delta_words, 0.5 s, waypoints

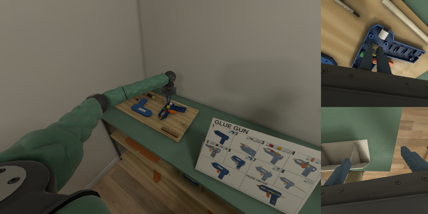R 722 311 272, 0 100 0, 94 0 -34, 110. L 64 597 785, 0 100 0, 97 0 -22, 11. Base. Head 20 40. Camera 1479, 0 65 76, 100 1 0

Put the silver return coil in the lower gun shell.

R right 0 L right 57 down 15 near 28 cw 15 close 3 B500500500
